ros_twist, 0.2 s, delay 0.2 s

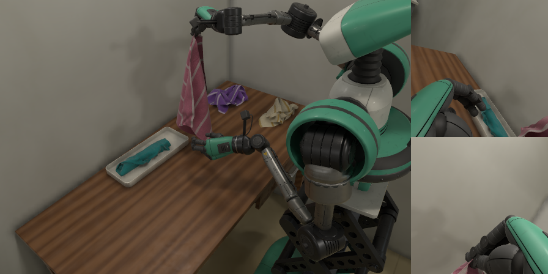R 564 -38 1311, 57 -20 -80, 64 -50 58, 0, tips 16 46 125, 27 48 125, 6 47 126, -10 43 56, -22 42 51. L 466 98 993, 87 -36 -34, -38 -92 -1, 40, tips 15 -19 124, 24 -74 125, 6 -74 125, -10 -40 66, -21 -39 59. Base. Camera -70 814 1708, 46 -63 -62, -83 -56 -4

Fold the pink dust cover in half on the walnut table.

right_twist: {linear: {x: 0.002, y: 0.018, z: 0.002}, angular: {x: 0.05, y: 0.00, z: -0.18}}
right_gripper: {position: 0.000}
right_thumb: {thumb_x: 0.000, thumb_y: 0.000, thumb_z: 0.000}
right_index: {index_x: 0.000, index_y: 0.000, index_z: 0.000}
right_middle: {middle_x: 0.000, middle_y: 0.000, middle_z: 0.000}
right_ring: {ring_x: 0.000, ring_y: 0.000, ring_z: 0.000}
right_little: {little_x: 0.000, little_y: 0.000, little_z: 0.000}
left_twist: {linear: {x: 0.000, y: -0.008, z: -0.004}, angular: {x: 0.00, y: 0.00, z: 0.13}}
left_gripper: {position: 0.040}
left_thumb: {thumb_x: 0.000, thumb_y: 0.000, thumb_z: 0.000}
left_index: {index_x: 0.000, index_y: 0.000, index_z: 0.000}
left_middle: {middle_x: 0.000, middle_y: 0.000, middle_z: 0.000}
left_ring: {ring_x: 0.000, ring_y: 0.000, ring_z: 0.000}
left_little: {little_x: 0.000, little_y: 0.000, little_z: 0.000}
cmd_vel: {linear: {x: 0.000, y: 0.000}, angular: {z: 0.00}}
